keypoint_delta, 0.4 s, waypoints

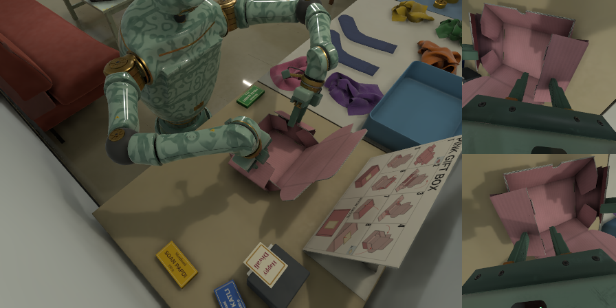R 63 676 447, 27 91 30, 61 -41 68, 43. L 190 676 595, -26 91 -31, 59 41 70, 43. Base. Camera 1597, -3 82 57, 100 3 0

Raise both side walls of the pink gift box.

R462505436489500513517495493 L557504547487500508510495484 B500500500
